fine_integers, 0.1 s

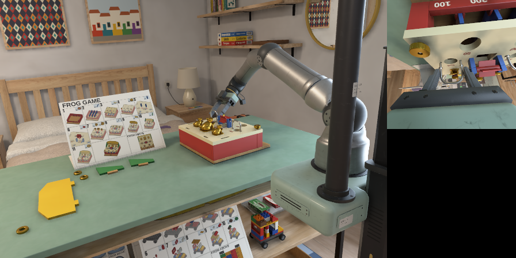R 698 50 136, -7 73 -68, -100 -7 2, 59. Base. Camera -525 755 502, 86 -41 -29, -45 -89 -7
69844,4999,13639,-18014,16914,8168,5852,0,0,0

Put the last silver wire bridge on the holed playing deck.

69843,4999,13039,-18004,16920,8167,4623,0,23,0
